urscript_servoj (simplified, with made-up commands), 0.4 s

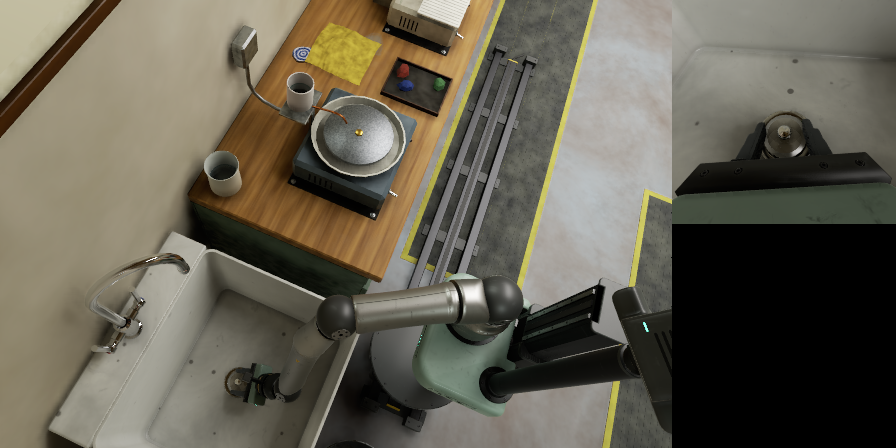R joints -28 86 21 80 -139 43 -36, 572 394 581, 69 16 -71, 23 -97 0, 52. Torso joints 514. Base. Camera 378 434 2116, 8 -39 -92, -92 -39 9
servoj([-0.4911, 1.4963, 0.3634, 1.4040, -2.4318, 0.7425, -0.6324])
rq_move(135)
set_torso([0.514])
set_base([0.000, 0.000, 0.0000])

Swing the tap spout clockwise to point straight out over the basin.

servoj([-0.4553, 1.3396, 0.3851, 1.5641, -2.3954, 0.7558, -0.6502])
set_torso([0.516])
